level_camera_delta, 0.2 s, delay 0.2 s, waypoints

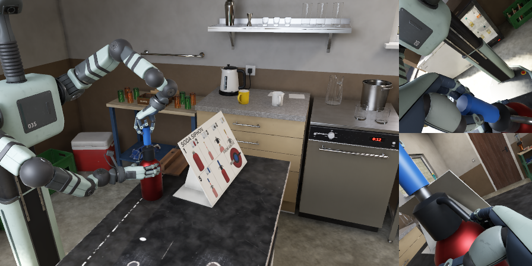R -229 630 1130, 41 14 90, 91 0 -42, 75, tips 14 -2 105, 19 82 105, 5 89 105, -9 91 102. L -225 481 1134, -1 100 0, 100 1 9, 22, tips 13 -21 105, 20 -56 106, 4 -54 105, -9 -37 47. Base. Camera 788, -1 40 92, 100 2 0

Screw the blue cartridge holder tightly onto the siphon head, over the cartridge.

R499504498499499501486t495535498i497485501m499491501r501489503 L502508500500502500485t501477492i499512496m500509496r500500500 B500500500
